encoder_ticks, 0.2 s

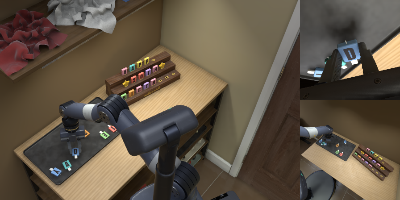R joints -28 68 53 14 75 -143, 515 300 44, -34 8 -94, -25 -97 0, 31. Torso joints 536. Base. Camera -463 421 1461, 59 -31 -74, -42 -91 4
1731,2825,2650,2208,2898,417,31,536,0,0,2048

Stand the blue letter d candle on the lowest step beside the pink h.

1779,2789,2697,2263,2878,537,28,536,0,0,2048
